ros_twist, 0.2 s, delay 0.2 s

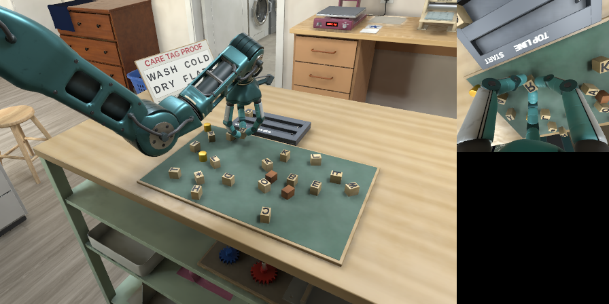R 577 -90 52, 0 0 -100, -79 -61 0, 20, tips 0 -21 152, 11 6 150, -18 11 152. Base. Camera -90 -481 494, 69 46 -55, 52 -85 -6

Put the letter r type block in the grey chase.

twist: {linear: {x: 0.184, y: 0.036, z: 0.036}, angular: {x: 0.04, y: 0.00, z: -0.16}}
gripper: {position: 0.006}
thumb: {thumb_x: 0.000, thumb_y: 0.000, thumb_z: 0.000}
index: {index_x: 0.000, index_y: 0.000, index_z: 0.000}
middle: {middle_x: 0.000, middle_y: 0.000, middle_z: 0.000}
cmd_vel: {linear: {x: 0.000, y: 0.000}, angular: {z: 0.00}}
